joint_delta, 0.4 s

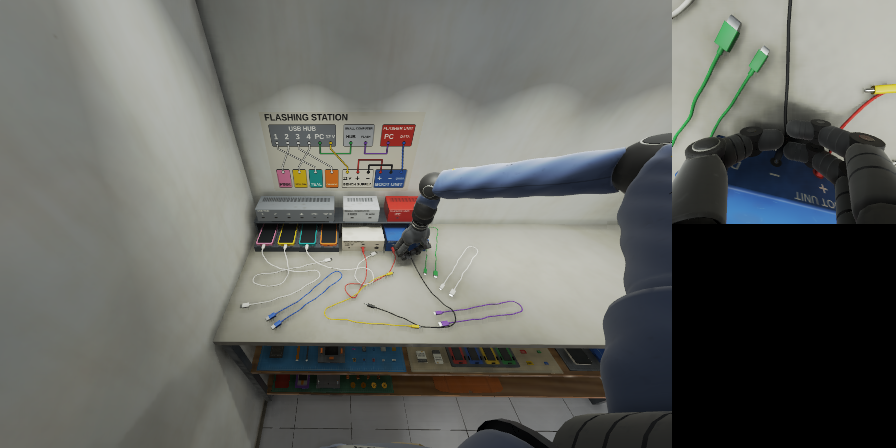R joints 99 54 -123 101 -61 -3 40, 744 -432 22, 7 -1 -100, -9 100 -2, 0, tips 0 -12 158, 15 12 157, -15 10 160. Torso joints 754. Base. Camera 140 -21 759, 76 -11 -65, -15 -99 0

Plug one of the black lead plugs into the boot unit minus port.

R498494502486500506494499t500507495i500499500m500491495 B500500500
